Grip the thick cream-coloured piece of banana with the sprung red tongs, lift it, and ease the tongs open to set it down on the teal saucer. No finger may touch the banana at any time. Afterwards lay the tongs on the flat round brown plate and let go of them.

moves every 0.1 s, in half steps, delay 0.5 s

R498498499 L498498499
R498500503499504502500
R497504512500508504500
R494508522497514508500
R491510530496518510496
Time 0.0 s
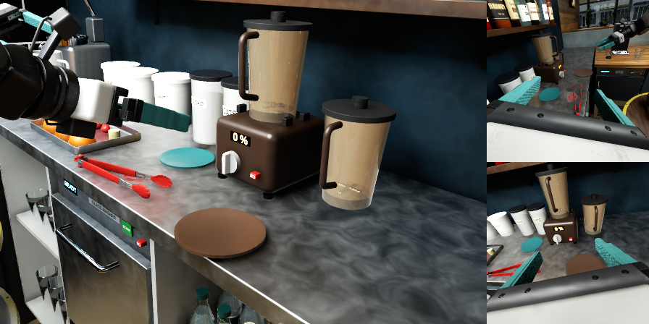C522 R470542405555538575582493443110e368461374 L378529513586524456450532420110e302465471

R490514539497524512500
R489516545497528517494
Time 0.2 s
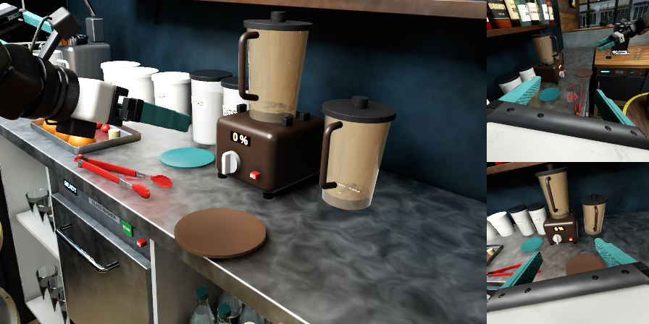C522 R470542405555538575582493443110e368461374 L378528513586524456450532420110e302465471

R488518549496530518500
R487518551494532517500
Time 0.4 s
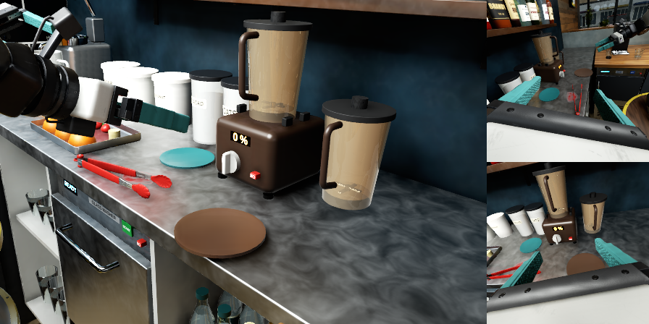C522 R470543407557539572580495440110e366461375 L378528513586524456450532420110e302465471

R485520552493534519500
R485520552495534520496
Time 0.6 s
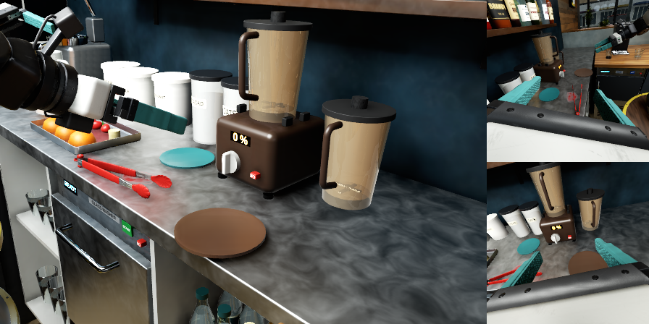C522 R469544411560543567575497434110e361461376 L378528513586524456450532420110e302465471

R486522550496534518500
R486520550496532518500
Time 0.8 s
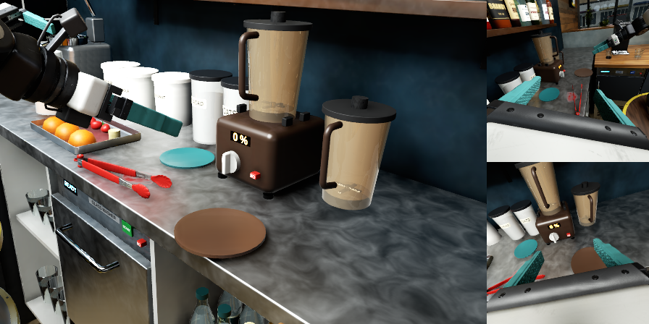C522 R468546416564548560568501426104e356461376 L378528513586524456450532420110e302465471

R485520552495532520500e552494485
R484520553493532519495e567494499
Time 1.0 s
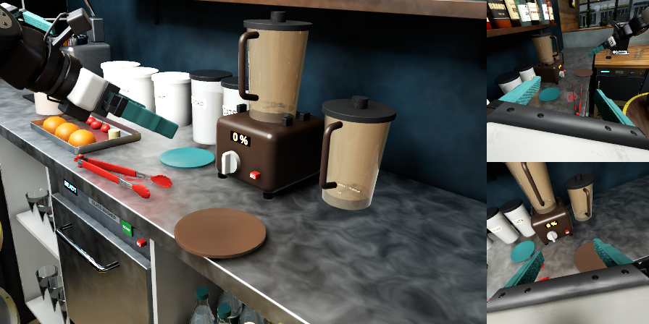C522 R467549422568553551558504418104e351462377 L378528513586524456450532420110e302465471

R480524551496534518500 L499500497
R476526551496534518497
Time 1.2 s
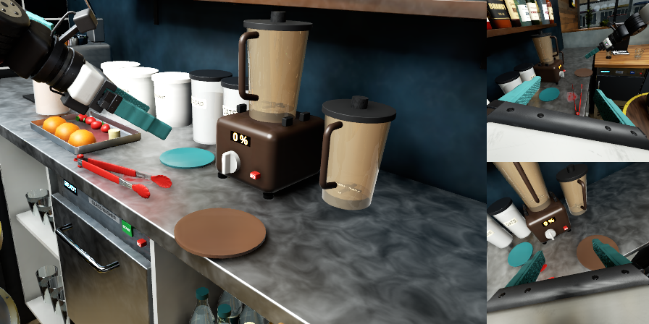C522 R466551428569559541546506412100e349462377 L378528513586524456450532420110e302465471

R468530551497532520500
R463534552498532518497
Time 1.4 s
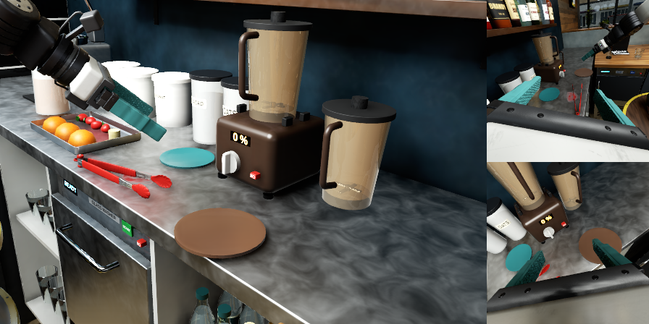C522 R464553434569565531535508407100e351462377 L378528513586524456450532420110e302465471

R456538553498534518500
R449542553500534519497
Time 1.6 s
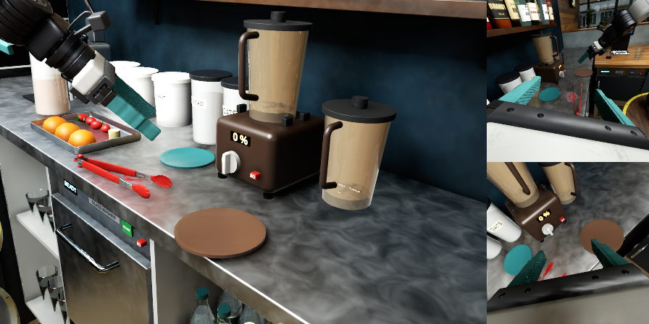C522 R462556440568571521522508403095e358461377 L378528513586524456450532420110e302465471

R443546554500532519500
R440550555500532519497
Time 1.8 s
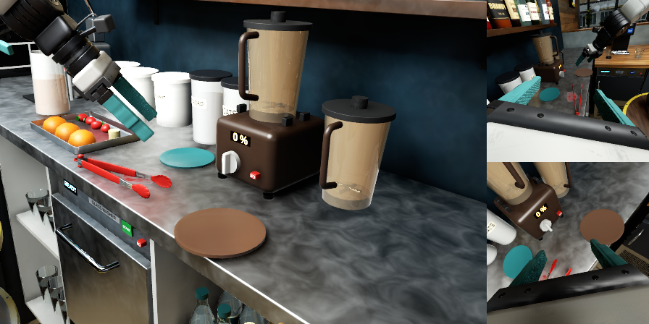C522 R459559446565576511509507401092e366461379 L378529513586524456450532420110e302465471

R440550555501534517500
R442548551501532517500
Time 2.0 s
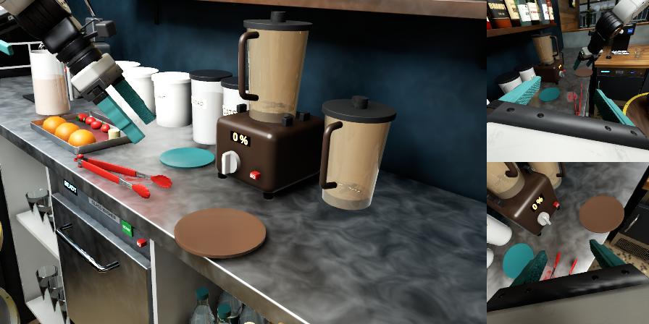C522 R455563452560580503496507400089e377461382 L378529513586524456450532420110e301465470

R447544547502528515500
R454536540503524514497
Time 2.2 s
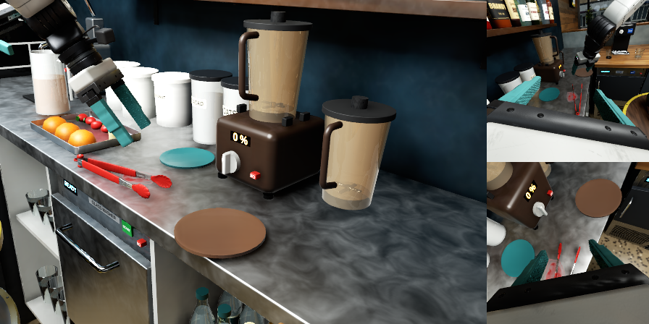C522 R449568458554584496483507402086e389463387 L378529513586524456450532420110e301465470

R462528531502520513500
R471522524501516510500
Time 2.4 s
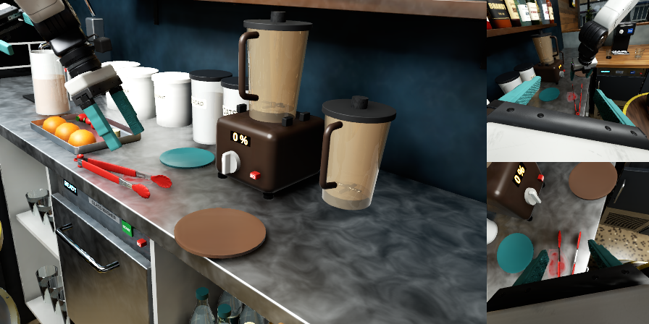C522 R443573465547587490470505405083e399467394 L378529513586524456450532420110e301465470

R482514515501510506500
R492506505
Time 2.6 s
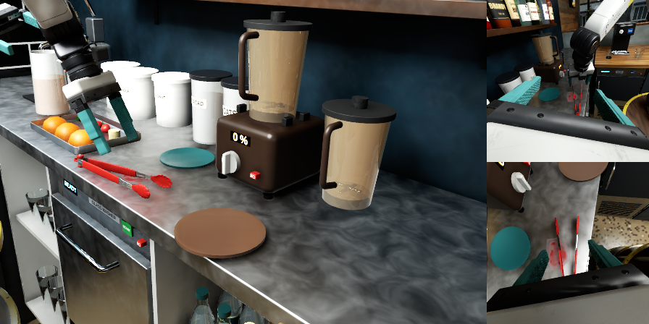C522 R437578470540590485459503409083e407471403 L378529513586524456450532420110e301465470

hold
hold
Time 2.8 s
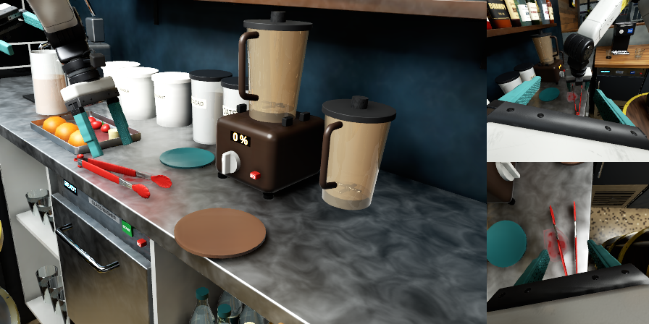C522 R432582475535592482451502413080e411475409 L378529513586524456450532420110e301465470

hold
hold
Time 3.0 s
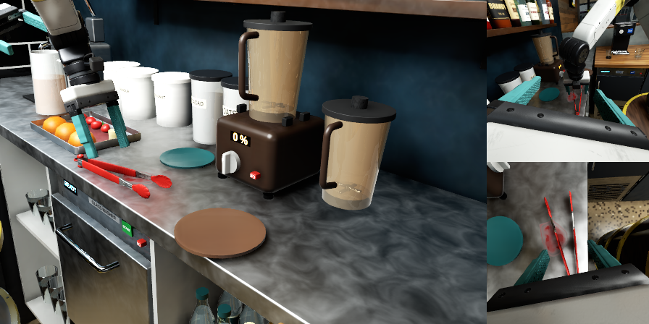C522 R429585477531593480446500416080e413477413 L378529513586524456450532420110e301465470

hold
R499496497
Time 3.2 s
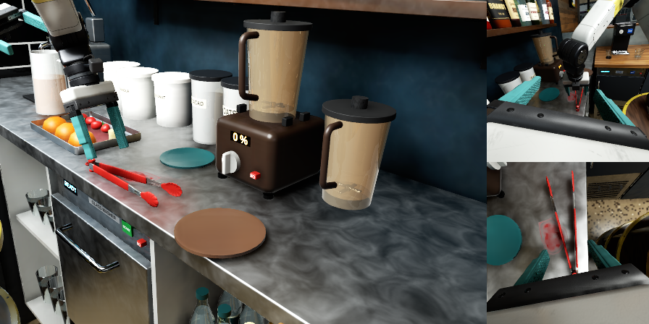C522 R429585478530593480445500416080e414478414 L378529513586524456450532420110e301465470

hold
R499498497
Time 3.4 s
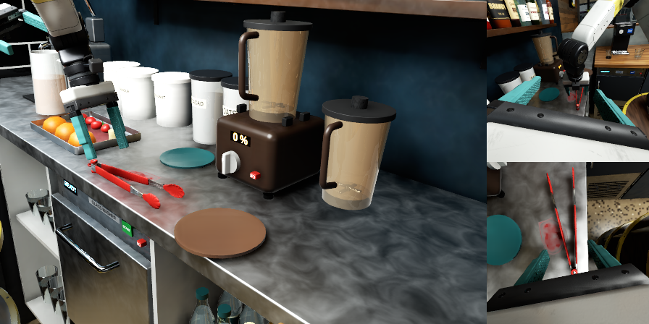C522 R429585478530593481445500416080e414478414 L378529513586524456450532420110e301465470

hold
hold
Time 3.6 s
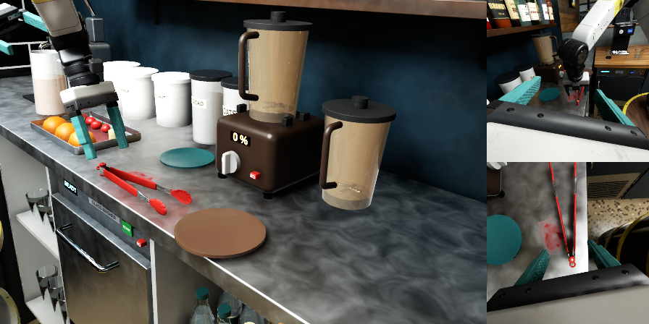C522 R429585478530593481445500416080e414478414 L378529513586524456450532420110e301465470

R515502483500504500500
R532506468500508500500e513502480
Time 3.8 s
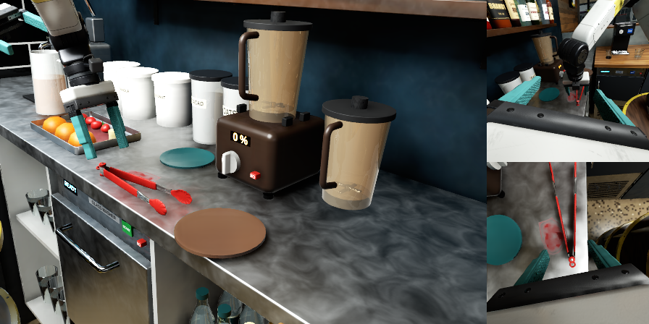C522 R429585478530593481445500416080e414478414 L378529513586524456450532420110e301465470

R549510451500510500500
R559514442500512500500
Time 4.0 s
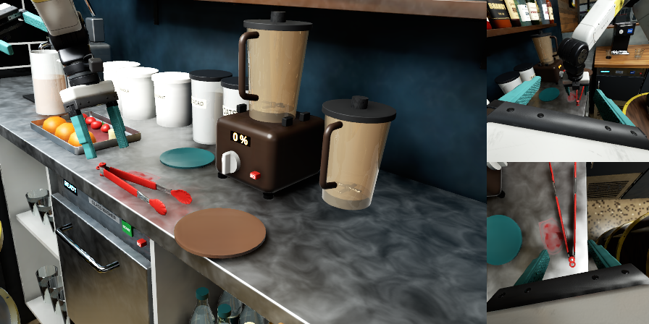C522 R429585478530593481445500416080e414478414 L378529513586524456450532420110e301465470

R553524448500512500500
R539534460500510500500
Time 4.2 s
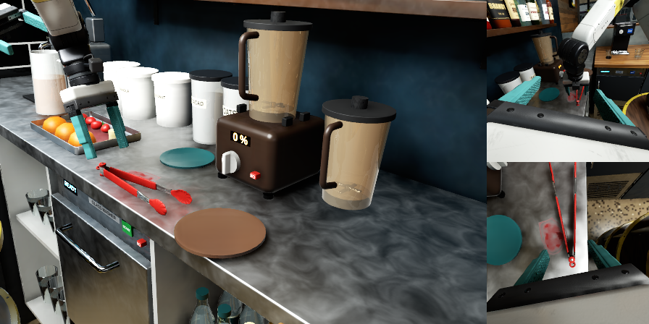C522 R429585477530593481445500416080e414478414 L378529513586524456450532420110e301465470

R521540478
R506540490500502500500
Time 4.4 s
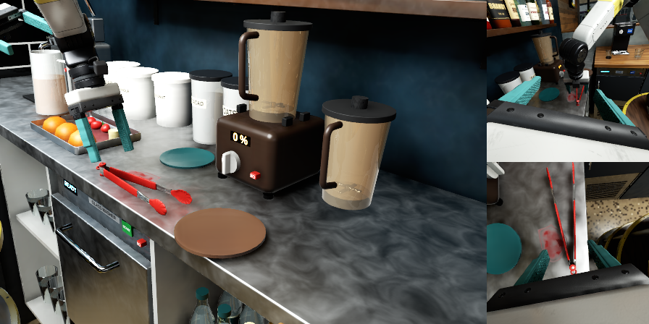C522 R434586473529593479442500418080e415478412 L378529513586524456450532420110e301465470

R500532496
R499520497
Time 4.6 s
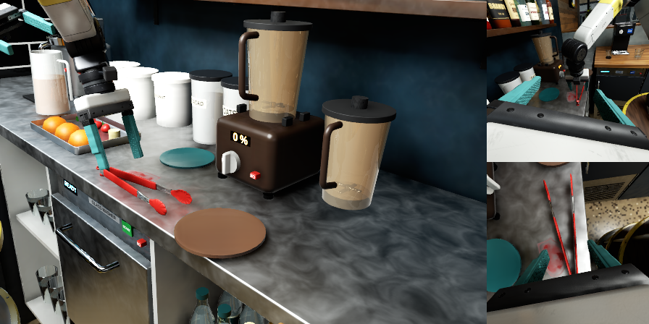C522 R440588467528593478438500421080e416477408 L378529513586524456450532420110e301465470

R498508499
R498502499
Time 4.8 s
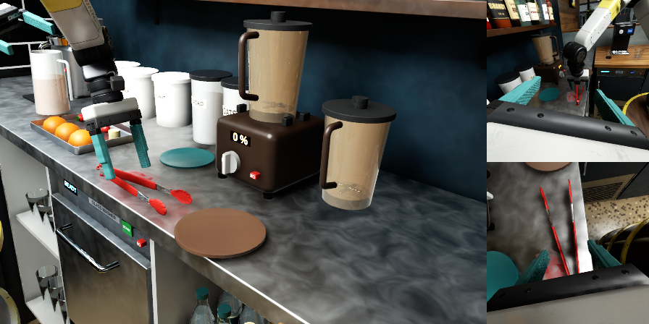C522 R444592464527593477436500423080e417478407 L378529513586524456450532420110e301465470

hold
hold
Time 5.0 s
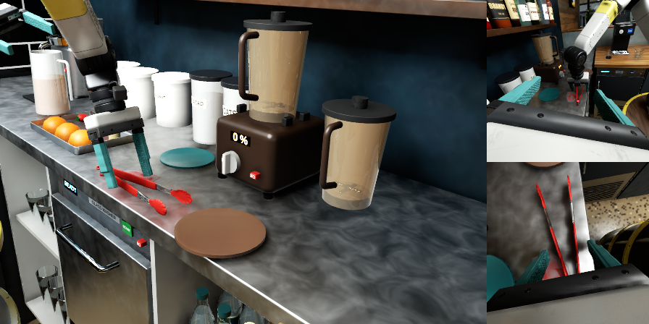C522 R444596463527593477436500423080e419480408 L378529513586524456450532420110e301465470

R499498497500500500460
R499498497500500500460
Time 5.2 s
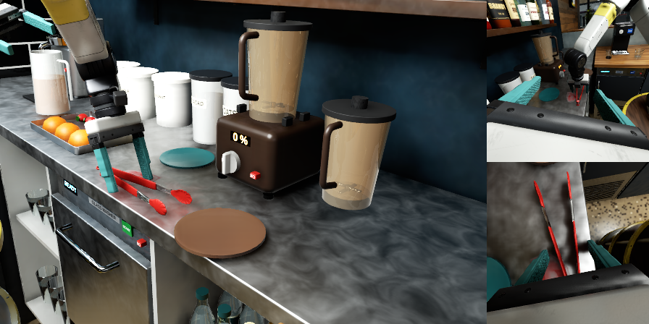C522 R444598463527593477436500423080e420481409 L378529513586524456450532420110e301465470

R499498497500500500460
hold
